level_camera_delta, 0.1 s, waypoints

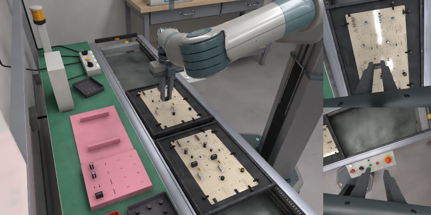R 53 376 1291, 0 100 0, 4 0 100, 36. L 25 620 864, 0 100 0, 91 0 42, 19. Base. Camera 662, 1 62 79, 100 -1 0

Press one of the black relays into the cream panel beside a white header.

R500500500500500500500 L517519536501500500494 B500500500
